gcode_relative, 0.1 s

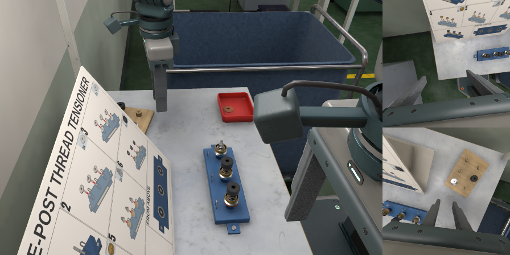R 655 -76 111, -1 1 -100, 12 -99 -1, 39. L 505 404 245, 0 0 -100, 0 -100 0, 128. Base. Camera 656 531 555, -10 -75 -66, -99 10 2

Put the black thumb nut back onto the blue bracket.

T1 G91 G1 X17.8 Y-14.0 Z-3.9 A0.0 B0.1 C1.2 S39.3
